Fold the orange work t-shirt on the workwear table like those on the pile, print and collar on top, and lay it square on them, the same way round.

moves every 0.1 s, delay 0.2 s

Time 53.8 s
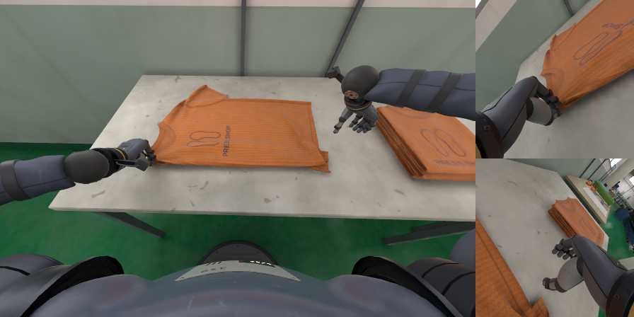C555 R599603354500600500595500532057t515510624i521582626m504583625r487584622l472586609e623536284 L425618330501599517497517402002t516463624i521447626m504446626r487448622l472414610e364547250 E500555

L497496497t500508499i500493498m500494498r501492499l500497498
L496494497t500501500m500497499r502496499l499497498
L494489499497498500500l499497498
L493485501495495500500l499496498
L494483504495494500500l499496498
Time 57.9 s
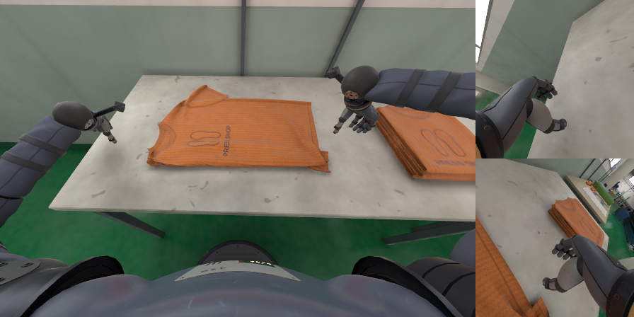C555 R599603354500600500595500532057t515510624i521582626m504583625r487584622l472586609e623535284 L380615360486599508557515419057t515489625i521417625m504417625r487417621l473418611e373584261 E500555

L543499534497501500500l499497498e525497545
L545500531496499498500l499497498e526491544
L545501528496497495500l499496498e526486541
L543502524496494493500l499496498e525481538
L538502519495491493500l499496498e524477534
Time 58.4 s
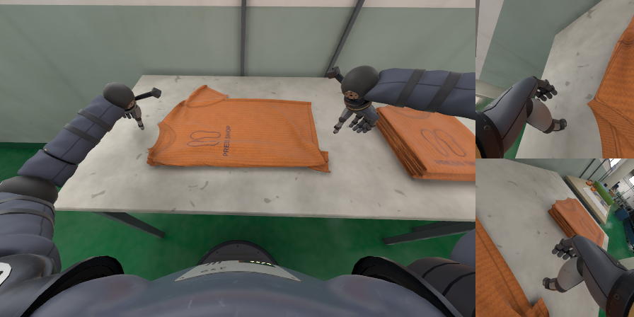C555 R599603354500600500595500532057t515510624i521582626m504583625r487584622l472586609e623535284 L401615379485599503554510416057t515489625i521417625m504417625r487417621l473418611e386585285 E500555

L532500515496488493500e523475530
L525498512497486494500l499497498e521474525
L518495511498486496500l499497498e520474522
L512491510499486498500l499497498e518474518
L507488509501485499500l499496498e517474516
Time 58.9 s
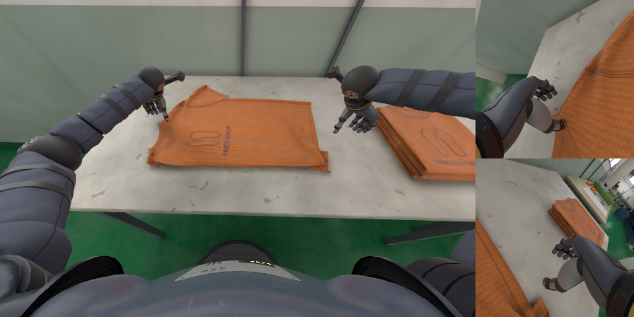C555 R599603354500600500595500532057t515510624i521582626m504583625r487584622l472586609e623535284 L421616388497600493569497428057t515489625i521417625m504417625r487417621l473418611e399573303 E500555

L503486509502486500500l499496498e515476512
L501485508502487500500l499496498e515479511
L499485507503488500500e512482508
L498486506503490501500l499497498e510483506
L497487505503492501500l499497498e508485505
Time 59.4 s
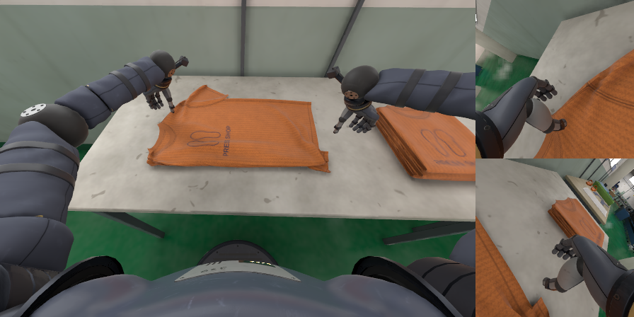C555 R599603354500600500595500532057t515510624i521582626m504583625r487584622l472586609e623535284 L425609394501600494586496448057t515489625i521417625m504417625r487417621l473418611e409559311 E500555

L498489504502493501500l499497498e507487503
L498491503502495501500l499496498
L499494502501497500500l499496498
L499497500l499496498
L499499500500499500500
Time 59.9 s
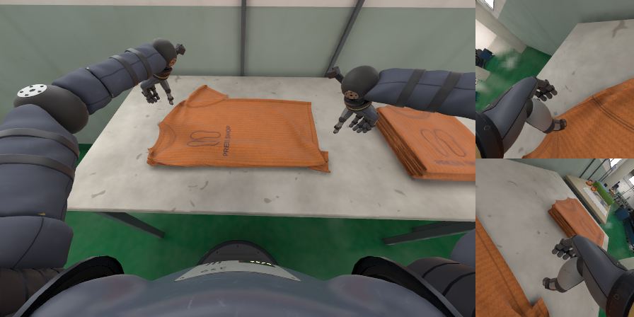C555 R599603354500600500595500532057t515510624i521582626m504583625r487584622l472586609e623535284 L424603397500600500592500462057t515489625i521417625m504417625r487417621l473418611e413552313 E500555

Ll499497498
Ll499497498
Ll499497498
R499500504t500503500r500496500l500496500 L501501500t500495500i500506501m500505500r500505500l499499498
R496500510t500508500i500497500m500498500 L501502500l499503498
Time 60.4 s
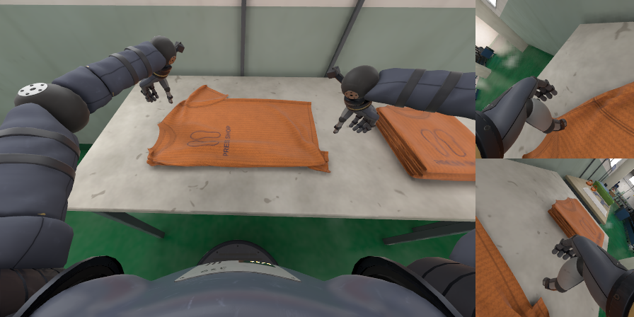C555 R599603354500600500595500532057t515510624i521582626m504583625r487584622l472586609e623535284 L423602397500600500593500464057t515489625i521417625m504417625r487417621l473418611e413552314 E500555

R493500516500501500500t500502500i500499500m500499500 L501504500i500505500m500505500r500505500
R491501520t500508499i500496499m500497499 L501505500t500499500i500501500m500501500r500503500l500501499
R490501522500501500500t500499500i500498500m500497500 L501505501t500492499i500504499m500502500l500501500
R490501523500502500500t500505500i500497500m500499500 L501505501t500498500i500501500
R490502523t500497500i499500500m500499500 L502505500t500494499i500504500m500503500r500501500
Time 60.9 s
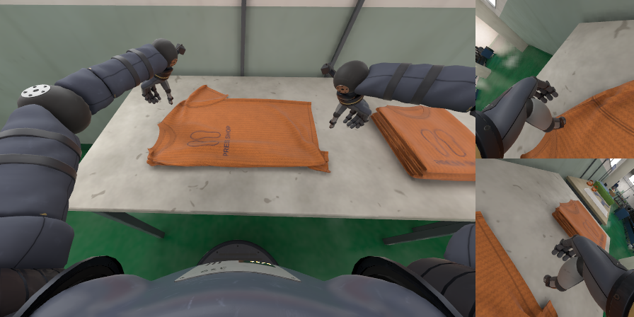C555 R596603362500600500595500531048t515517624i521579625m504581625r487580622l472582609e619535290 L424604397500600500593500463047t515484625i521423626m504422625r487423621l472421609e414553314 E500555

R490502524500501500500t500498500i500501500m500499500 L502506500t500502500i500499500m500501500
R491503524500502501500i500501500 L502506501
R491503523 L501507501500501499500
R491505522500502500500 L501507501
R491505521501502500500 L502507501
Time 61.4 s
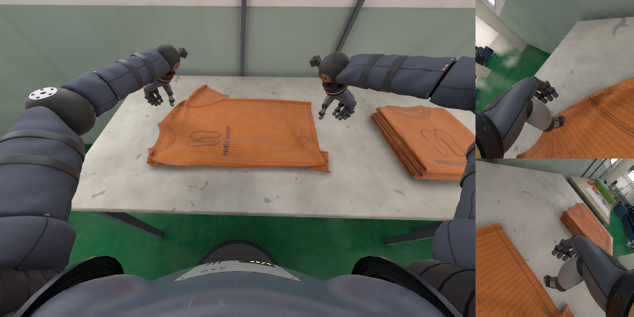C555 R590605375499600499596501527049t515515624i521579626m504579625r487580622l472582609e609537300 L425607397500600500593500463042t515482624i521424625m504424625r487424621l472422609e415554314 E500555

R491506520501502500500 L502507501
R493506519500502500500 L502507501
R494507517500502500500 L502506501
R494508514 L502506501
R495508512500501500500 L501507500
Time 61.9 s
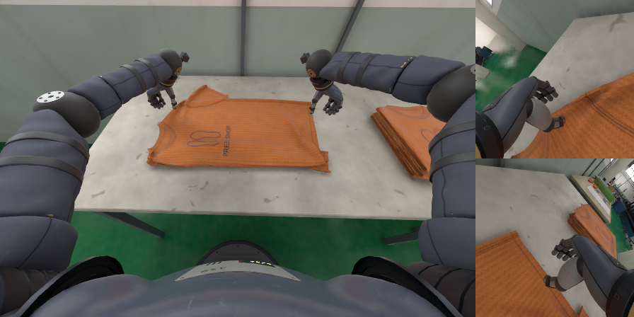C555 R586608386499600499597501524049t515515624i521579626m504579625r487580622l472582609e597540308 L426611398501600500593499463043t515482624i521424625m504424625r487424621l472422609e416556314 E500555

R496508511500502501500 L501507500500500499500
R497509509 L502506501
R497509507501502500500 L502505501
R498508506 L502505500
R498507505500501500500 L501505500
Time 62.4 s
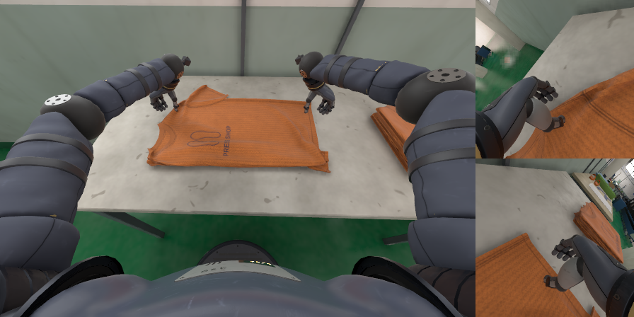C555 R584613392498600499598502521049t515515624i521579626m504579625r487580622l472582609e589545313 L427615399502600500593498463043t515482624i521424625m504424625r487424621l472422609e417558315 E500555

R499507503500501500500 L501504500
R499507503500501500500 L501504501
R500505502500501500500
L500501500
hold
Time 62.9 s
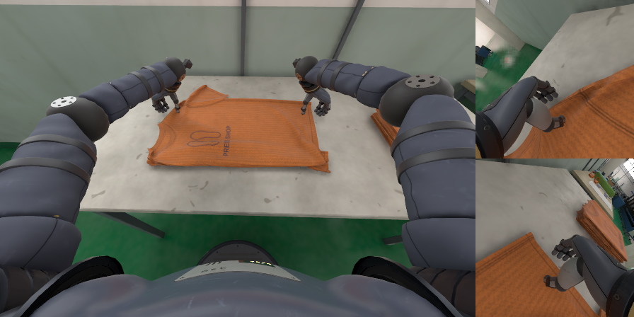C555 R583617394498600499598502518049t515515624i521579626m504579625r487580622l472582609e585549315 L427617399502600500593498463043t515482624i521424625m504424625r487424621l472422609e418560315 E500555

hold
R502502500 L500501500
R504506500500500501500 L500505500499500499500
R505509500 L500506500
R503508500 L500504500
R501507500 L500503500
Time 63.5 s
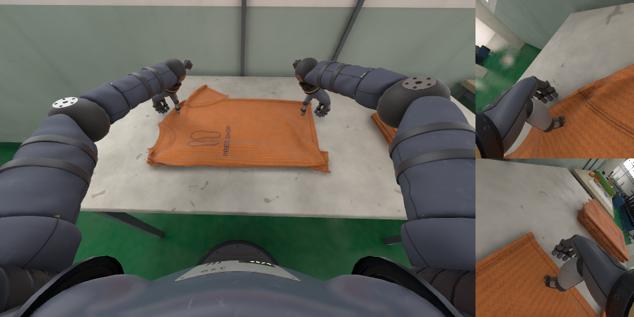C555 R584618394497600499598503518049t515515624i521579626m504579625r487580622l472582609e585550315 L427618399503600499593497463043t515482624i521424625m504424625r487424621l472422609e419560315 E500555

R499506500 L500502499500499500500
R499505500 L500501499
L500501500
R500503500500500500500
L500502501
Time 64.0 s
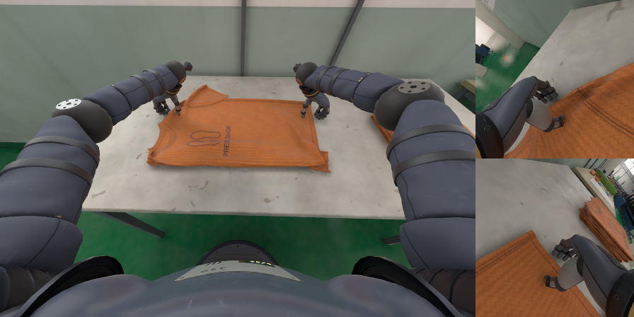C555 R584621395497600500598503518049t515515624i521579625m504579625r487580622l472582609e584552315 L427620399503600499593497463043t515482624i521424625m504424625r487424621l472422609e419561315 E500555

L500502500
R499502500 L501502500
L501502500
L500502501
R500501500
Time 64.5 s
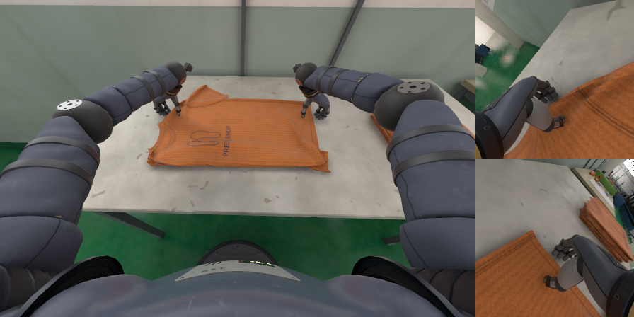C555 R584621395498600500598502518049t515515624i521579625m504579625r487580622l472582609e584552315 L427620399503600499593497463043t515482624i521424625m504424625r487424621l472422609e419562315 E500555

L500501500
Ri501500500
Rt500499501
hold
R499501500t500505500i500495500m500495500r500495500l500493500 L501500500500500501500t500495500i500504500m500505500r500505500l500504500
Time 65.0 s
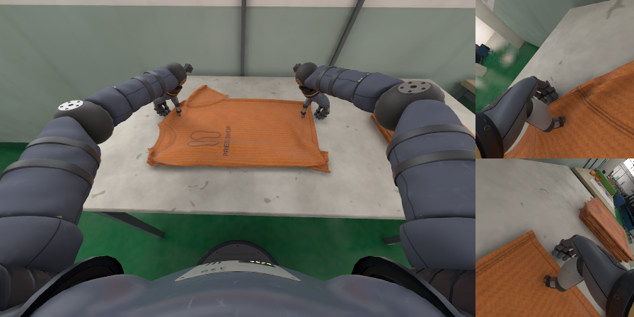C555 R584621394497600500598503518049t515515624i521579625m504579625r487580622l472582609e584552315 L427621399503600499593497463043t515482624i521424625m504424625r487424621l472422609e419562315 E500555

R497501499 L502501500501501502500
R497502499t500505499i500495500r500495500l500494500 L503501499i500504500m500505500r500505500l500504500
R497501499500500499500t500505500i500495500m500496500r500495500l500494500 L502501499t500496500i500504500m500505500r500505500l500505500
R497502499i500495500m500496500r500495500l500494500 L502501499t500496500i500504500m500505500r500505500l500505500
R497502500t500504500i500494500m500496500r500495500l500494500 L503501499t500496500i500504500m500505500r500505500l500505500
R497502500t500504500i500495500m500496500r500495500l500495500 L503501499t500496500i500504500m500505500r500505500l500505500
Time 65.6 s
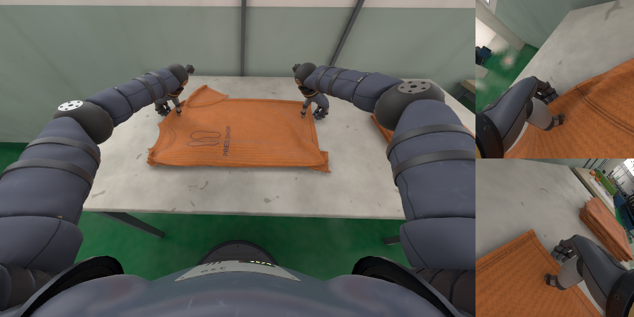C555 R584621394497600500598503518041t515519624i521575626m504574625r487574622l472574609e584552315 L428621399501600500593499463034t515478624i521428625m504430625r487429621l472426609e419562315 E500555

R497502499t500504500i500494500m500496500r500495500l500495500 L503502499t500496500i500504500m500505500r500505500l500505500
R497502499t500504500i500494500m500496500r500495500l500495500 L503502499t500496500i500504500m500505500r500505500l501506500
R497503500t500504500i500494500m500496500r500495500l500496500 Lt500496500i500504500m500505500r500505500l501506500
R497503500t500504500i500494500m500496500r500495500l500495500 L502502499t499497500i500504500m500505500r500505500l500506500
R497503499t500504500i500493499m500496500r500495500l500496500 L503502499t499496500i500504500m500505500r500505500l500505500
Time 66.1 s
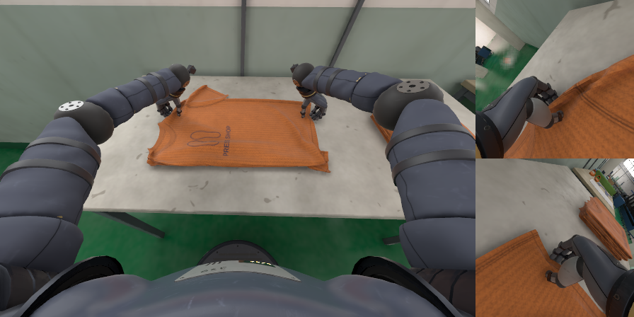C555 R582621394498600500598502518025t515526624i521566626m504567625r487565622l472564609e584551316 L430621398501600500593499463019t516471624i521435625m504439625r487438622l472436609e419562315 E500555

R497503499t500504500i499492499m500496500r500495500l501496500 L503503500t499496500i500504500m500505500r500505500l500506500
R497502499t500504500i499493499m500495500r500495500l501496500 L503503500t499496500i500504500m500505500r500505500l500506500
Rt500504500i500495500m500495500r500495500l500496500 L502503499t500496500i500505500m500505500r500505500l500506500
R497503500t500504500i500495500m500495500r500495500l500496500 L502503499t500496500i500505500m500506500r500505500l500506500
R497503500t500504500i500495500m500495500r500494500l500496500 L502503499t500496500i500505500m500506499r500505500
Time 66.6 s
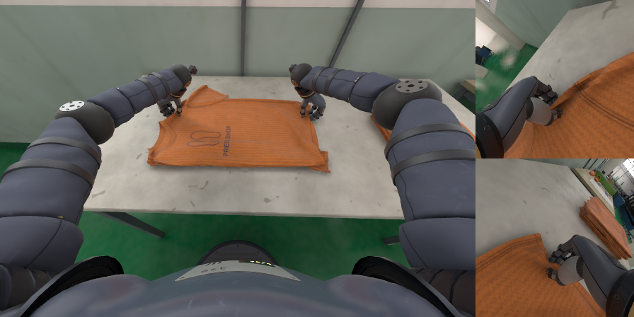C555 R580621394498600500598502518011t515532624i521556625m504560625r487558622l473558609e583551316 L431621398501600500593499463006t515465624i521441625m504446626r487446622l472445610e419562315 E500555

R497503499t500504500i500494499m500495500r500494500l500496500 L501503500t499496500i500506500m500505499r500504500
R497503499t500505500i500496499m500494500r500494500l500495500 Lt499495500i500507499
Rt500506500i500497499m500494499 L501502500t499499500i500508498
R498503500t499502500m500493499 Lt500494498i499506498m501504498
Rt500506498i499494498m500496498 Lt500487496i498509497m501507497
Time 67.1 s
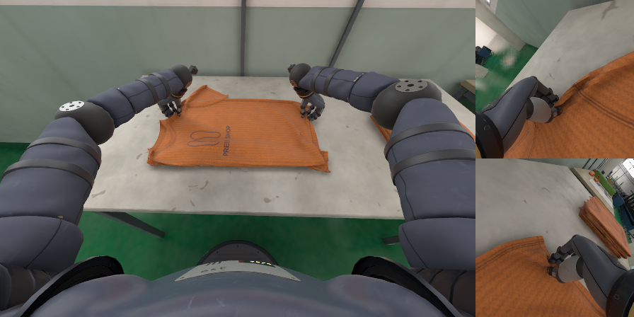C555 R579621394498600500598502518004t516536625i522554626m504555626r487549622l472551609e583551316 L432621397501600500593499463000t516462625i522446627m503450627r487452622l472451610e419562315 E500555

Rt500513496i499489497m501494497 Lt501480493i498512495m501508496
Rt501520493i499486495m501493496 Lt501479492i499513495
Rt501521492m501492496
Ri498486495
hold
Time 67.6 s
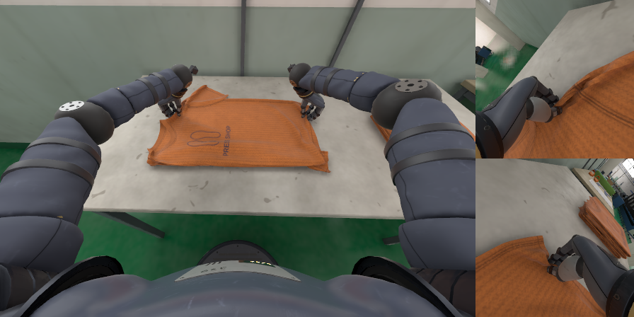C555 R579621393498600500598502518001t516537625i522553627m504553626r487547622l472549609e583551316 L432621397501600500593499463000t516462625i522447626m504450627r487453622l472451610e419562315 E500555

hold
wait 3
R499499500 L500498501500500501500
R499495500499499499500 L500494502
R499490500 L500489501500500501500
R500485499500498499500 L499486499
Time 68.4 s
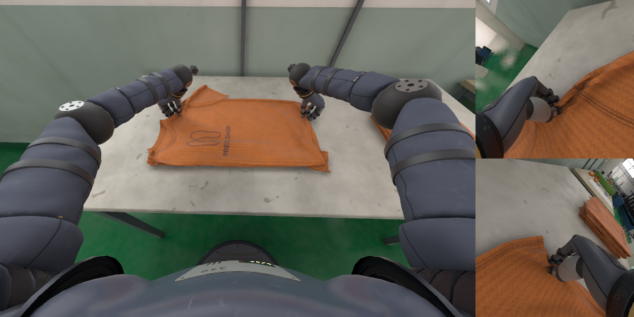C555 R579621393498600500598502518001t516537625i521553626m504553626r487547622l472549609e583551316 L432621397501600500593499463000t516462625i522447626m504450627r487453622l472451610e419562315 E500555

R501483498 L499483498
R501483498500498500500 L499482498500501500500m501507496
R500482498 L499482498
R501481496500498500500 L499482497500501500500
R501480495500498500500 L499480496
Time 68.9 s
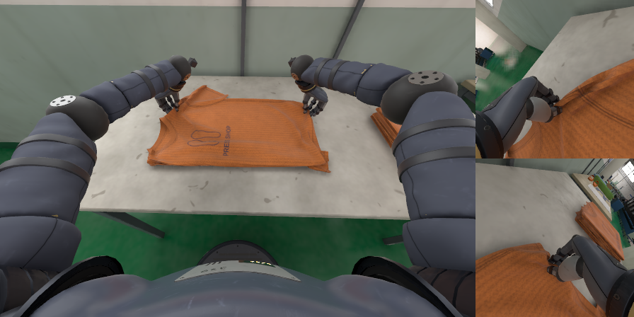C555 R579613393500600500598500521001t516537625i521552626m504553626r487547622l472549609e585546315 L432613397500600500592500462000t516461625i522447626m504451626r487453622l472451610e418559315 E500555

R501480495500498500500 L499480495500501500500
R500481495 L499481495
R500482494500498500500 L499482495500501500500
R500482494 L499482494e493489498
R501483494500498500500e505493498 L499483494500501500500e493488497
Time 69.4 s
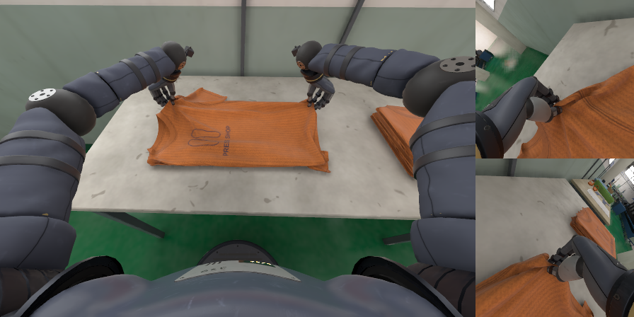C555 R579603390500600500597500524001t516537625i521552626m504553626r487547622l472549609e589540312 L431603395500600500592500461000t516461625i522447626m504451626r487453622l472451610e414554314 E500555

R501484494e506491495 L499484494
R501487493499499500500 L499487494499501500500
R500487495500499500500 L499488495
R500491495500499500500 L499491495
R500494497 L500494498
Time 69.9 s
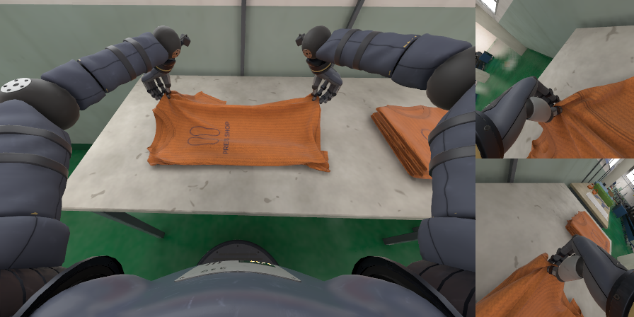C555 R580594387500600499596500527001t516537625i521552626m504553626r487547622l472549609e593534309 L431594391500600500591500459000t516461625i522447626m504451626r487453622l472451610e411549312 E500555

hold
L500500500
hold
hold
hold
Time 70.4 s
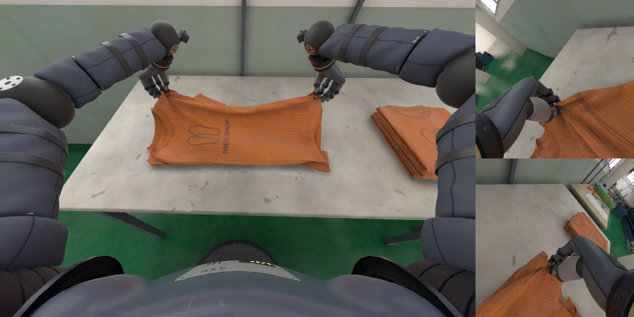C555 R579592386500600499596500528001t516537625i521552626m504553626r487547622l472549609e594533308 L431592390500600499591500459000t516461625i522447626m504451626r487453622l472451610e410548312 E500555

hold
hold
hold
hold
hold
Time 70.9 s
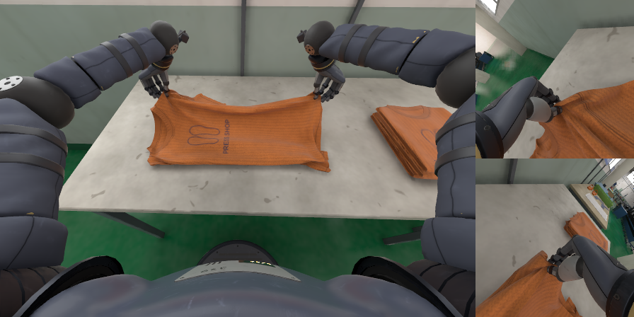C555 R579592386500600499596500528001t516537625i521552626m504553626r487547622l472549609e594533308 L430592390500600499591500459000t516461625i522447626m504451626r487453622l472451610e410548312 E500555

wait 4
R501494497500499500500 L499494496501501500500
R502489494 L498489493
R503486492501499500500 L497486491501501499500
R503486491501498500500 L497486491
R503485491500498500500 L496485491500501500500
R504484490 L496484491
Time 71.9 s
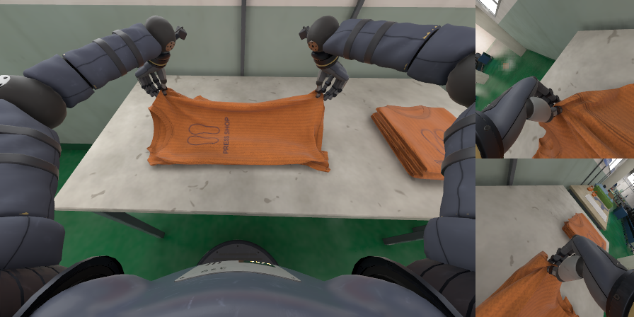C555 R580588384500600500596500529001t516537625i521552626m504553626r487547622l472549609e596531307 L430588388500600500590500457000t516461625i522447626m504451626r487453622l472451610e407546310 E500555

R504484489500498500500 L496484489
R504483488500498500500 L496484488500501500500
R503483486500498500500 L496483487
R502483486500498500500 L497483486500501500500
R501484486 L498484486e491487492
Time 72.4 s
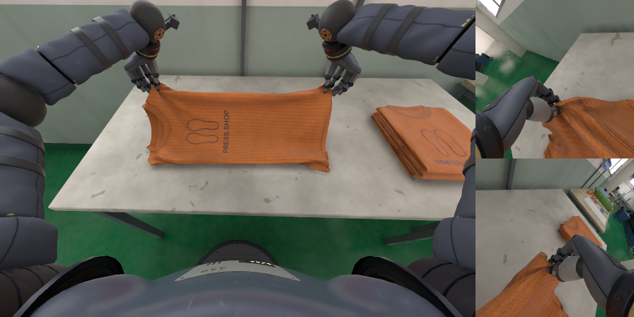C555 R582580378500600500595500533001t516537625i521552626m504553626r487547622l472549609e602526302 L428580383500600501590500456000t516461625i522447626m504451626r487453622l472451610e402543307 E500555

R500485486499498500500 L499485486499501500500e492482491
R500486486 L499485486e493482491
R500487486500498500500 L499487486500501500500e493483491
R500488487 L499488487e493483490
R500490488500499500500 L500490488500501500500e495484491
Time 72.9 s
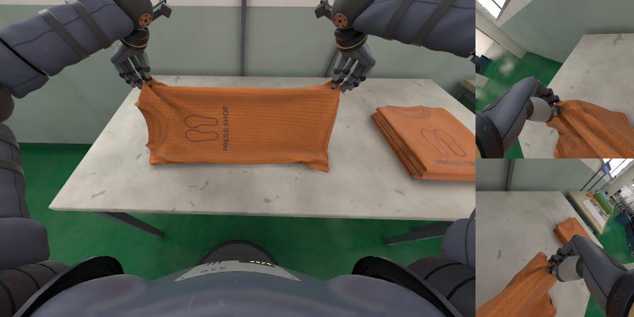C555 R582571371500600500593500536001t516537625i521552626m504553626r487547622l472549609e607523296 L427571375500600500589500455000t516461625i522447626m504451626r487453622l472451610e397536303 E500555

R500491489 L500491489e496487492
R500493491500499500500 L499493491e496490493
R500496495 L499496495
L500498498
R500500500
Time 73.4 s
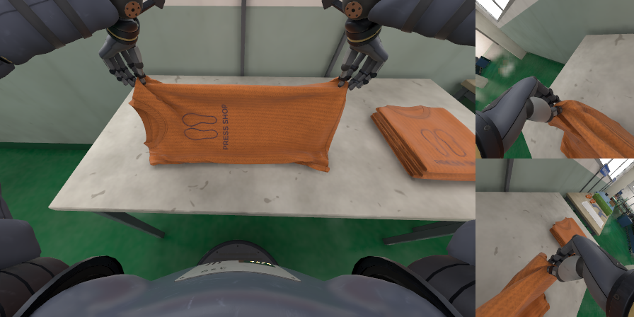C555 R582566365500600500593500538001t516537625i521552626m504553626r487547622l472549609e610520292 L427566369500600501589500453000t516461625i522447626m504451626r487453622l472451610e394529298 E500555

hold
hold
hold
hold
hold
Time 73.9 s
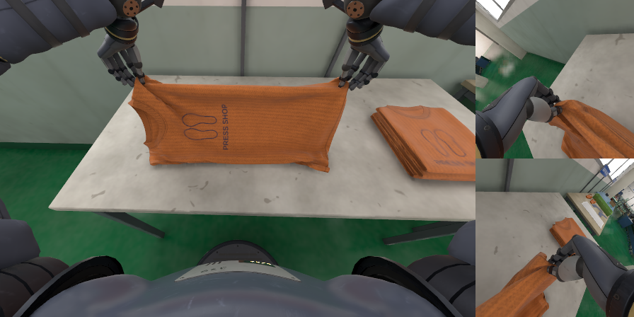C555 R582566364500600500592500538001t516537625i521552626m504553626r487547622l472549609e610520292 L427566368500600501589500454000t516461625i522447626m504451626r487453622l472451610e394528298 E500555

hold
hold
hold
hold
hold
hold
